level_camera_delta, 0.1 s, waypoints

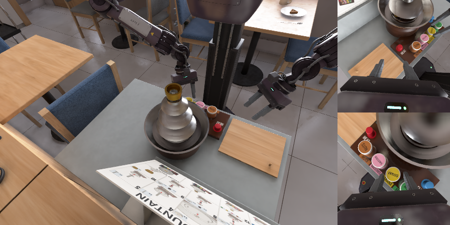R 39 614 568, 13 90 -41, -96 0 -29, 55. L 274 541 414, -57 82 -11, -19 0 98, 55. Base. Camera 1455, -6 79 62, 100 8 0

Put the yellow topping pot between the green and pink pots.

R470460520500500500500 L499500501501500500500 B500500500
